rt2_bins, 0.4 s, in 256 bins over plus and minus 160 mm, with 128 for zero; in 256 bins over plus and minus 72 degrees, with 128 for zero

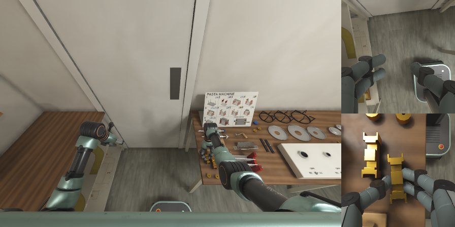R 433 -252 26, -44 -3 -90, -8 100 0, 10, tips 0 -15 145, 12 12 146, -12 12 146. L 458 331 197, 24 0 -97, -16 -99 -4, 36, tips 0 27 146, 12 -26 147, -12 -26 147. Base. Head 0 49. Camera 132 1 843, 65 0 -76, 0 -100 0

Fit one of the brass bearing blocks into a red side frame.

0 147 98 178 138 108 115 255 128 126 130 128 130 129 128 130 129 128 128 128 128 128 128 181 128 128 128 128 128 128 128 128 128 128 128 128 128 128
